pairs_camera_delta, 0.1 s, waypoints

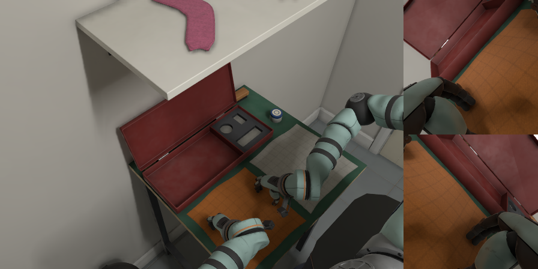R 198 188 1011, 4 63 77, -64 -58 51, 49, tips 12 9 105, 18 70 105, 4 71 105. L 61 281 941, 4 63 78, 66 57 -49, 49, tips 12 -8 105, 18 -70 105, 3 -70 105. Base. Camera 919, -4 -64 -77

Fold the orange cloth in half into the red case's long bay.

R: position x=+0 y=+2 z=+2 rotation rx=+0.0 ry=+0.3 rz=+0.1 grip=-7 thumb thumb_x=+1 thumb_y=+7 thumb_z=-1 index index_x=+0 index_y=-5 index_z=+0 middle middle_x=+0 middle_y=-2 middle_z=+0 | L: position x=+0 y=+2 z=+2 rotation rx=-0.1 ry=-0.2 rz=-0.4 grip=-11 thumb thumb_x=+0 thumb_y=-10 thumb_z=-1 index index_x=+0 index_y=+5 index_z=-1 middle middle_x=+0 middle_y=+3 middle_z=-1 | base forward=+0 left=+0 turn_left=+0.0
